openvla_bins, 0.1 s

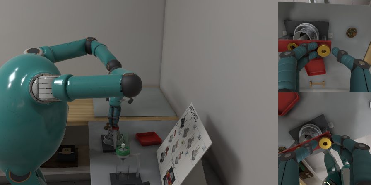R -112 139 1771, -4 94 33, -23 31 -92, 31, tips 0 -25 145, 12 24 146, -12 24 147. L -134 95 1907, -5 95 32, -13 -32 94, 31, tips 0 25 145, 12 -24 146, -12 -24 147. Base. Camera 1655, 5 -95 -32

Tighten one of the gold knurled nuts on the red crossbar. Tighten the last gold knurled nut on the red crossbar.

128 128 128 128 129 128 32 128 133 128 128 122 128 128 123 128 128 128 128 128 128 128 39 128 125 128 128 131 128 128 130 128 128 128 128
